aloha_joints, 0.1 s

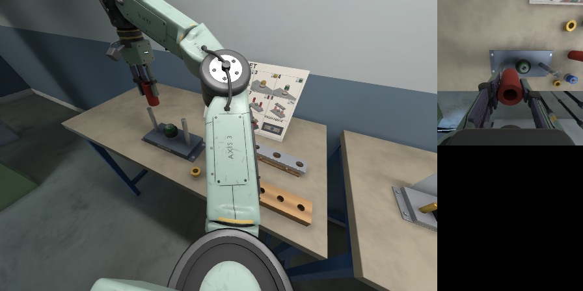R joints -4 120 -85 57 -66 111 -96, 695 345 234, -1 0 -100, -30 -95 1, 38. Torso joints 619. Base. Head 10 46. Camera 236 14 469, 69 12 -72, 17 -99 0
[-0.061, 2.102, -1.477, 0.992, -1.148, 1.930, -1.683, 0.32, 0.619, 0.000, 0.000, 0.000, 0.171, 0.800]

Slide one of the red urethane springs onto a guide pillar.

[-0.146, 2.084, -1.509, 0.916, -1.181, 1.919, -1.690, 0.24, 0.619, 0.000, 0.000, 0.000, 0.172, 0.799]
